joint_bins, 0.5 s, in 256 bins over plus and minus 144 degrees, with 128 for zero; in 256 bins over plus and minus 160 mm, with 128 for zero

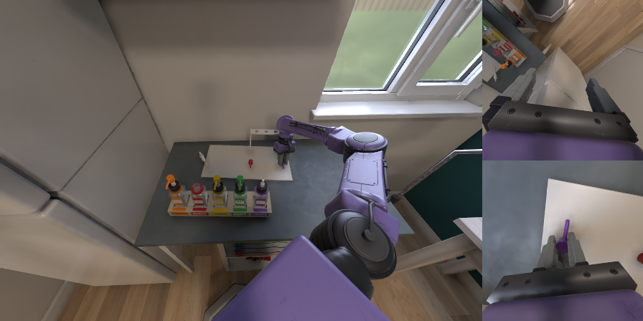R joints 95 77 65 71 -49 -99 43, 436 -577 33, -19 7 -98, 35 94 0, 23. L joints 170 38 49 85 28 -153 100, 380 249 533, 0 0 -100, 0 100 0, 94. Torso joints 712. Base. Head -38 46. Camera 114 -50 649, 55 -43 -72, -61 -79 0

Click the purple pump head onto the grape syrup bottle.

140 138 131 153 134 110 150 0 128 128 128 128 128 128 128 255 128 128 128 128 128 128
